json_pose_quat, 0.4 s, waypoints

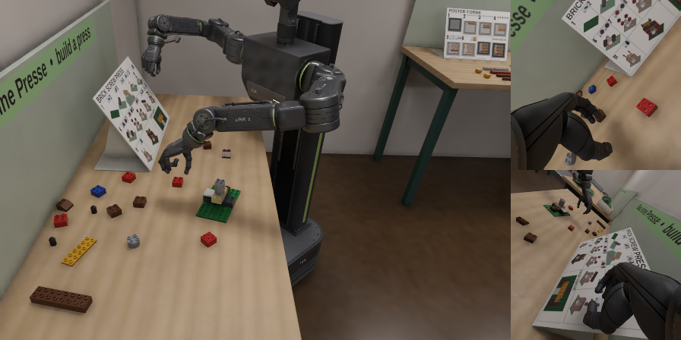R 310 -441 203, 0 -1 -100, 82 58 -1, 7, tips 15 26 91, 15 54 92, 5 37 63, -9 34 55, -18 33 50. L 553 68 119, 5 6 -100, -64 77 1, 40, tips 13 -13 104, 20 -66 105, 5 -65 105, -8 -34 55, -18 -33 50. Base. Camera 1036 836 737, -60 -57 -56, -72 69 8
{"right": {"position": [0.310, -0.441, 0.203], "rotation": [0.000, 0.461, 0.888, -0.005], "gripper": 0.007, "thumb": [0.015, 0.026, 0.091], "index": [0.015, 0.054, 0.092], "middle": [0.005, 0.037, 0.063], "ring": [-0.009, 0.034, 0.055], "little": [-0.018, 0.033, 0.050]}, "left": {"position": [0.553, 0.068, 0.119], "rotation": [0.035, -0.341, 0.939, 0.017], "gripper": 0.040, "thumb": [0.013, -0.013, 0.104], "index": [0.020, -0.066, 0.105], "middle": [0.005, -0.065, 0.105], "ring": [-0.008, -0.034, 0.055], "little": [-0.018, -0.033, 0.050]}, "base": [0.000, 0.000, 0.000]}

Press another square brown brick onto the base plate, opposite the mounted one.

{"right": {"position": [0.310, -0.441, 0.202], "thumb": [0.014, 0.025, 0.091], "index": [0.014, 0.053, 0.092], "little": [-0.018, 0.033, 0.051]}, "left": {"position": [0.655, 0.022, 0.065], "rotation": [0.002, -0.385, 0.923, 0.000], "gripper": 0.041, "thumb": [0.013, -0.012, 0.104], "middle": [0.005, -0.066, 0.105]}}
